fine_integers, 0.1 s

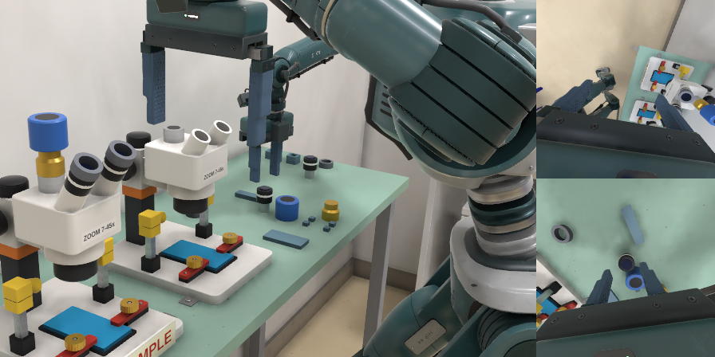R 355 -280 67, 0 0 -100, -55 -83 0, 49. L 329 366 351, 1 -1 -100, 94 -35 1, 110. Base. Camera 175 1018 541, 12 -93 -35, -99 -15 4
35473,-27971,6718,-30071,9064,0,4907,32907,36587,35110,25741,17868,35,11000,0,0,0

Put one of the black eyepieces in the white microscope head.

35421,-28105,6475,-30055,9144,2,4607,32896,36607,35116,25745,17867,40,11000,2,-2,0
